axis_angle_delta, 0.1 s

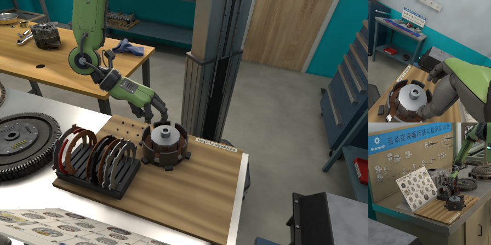R 137 -497 177, 8 27 -96, 82 53 22, 64, tips 15 9 125, 24 86 126, 6 90 126, -10 40 66. Base. Camera 594 -754 617, -57 49 -66, 60 80 7

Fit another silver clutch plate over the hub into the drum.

position: 1.9 -4.7 0.8; rotation: -0.92 0.36 0.14 7.3; gripper: 4.2; thumb: 0.0 1.3 0.0; index: 0.0 -1.2 0.0; middle: 0.0 -1.2 0.0; ring: 0.0 0.0 0.1
base: 0.0 0.0 0.0
